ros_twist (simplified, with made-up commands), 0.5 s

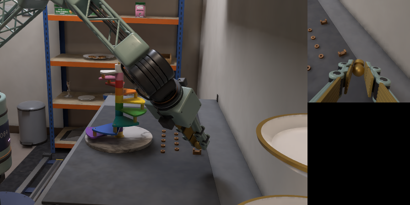R 966 -421 887, 43 54 -72, 79 -61 2, 27. Base. Camera 853 -1413 1293, -3 96 -28, 100 4 3

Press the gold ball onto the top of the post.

twist: {linear: {x: -0.129, y: 0.097, z: 0.165}, angular: {x: -0.63, y: 0.28, z: 0.77}}
gripper: {position: 0.000}
cmd_vel: {linear: {x: 0.000, y: 0.000}, angular: {z: 0.000}}
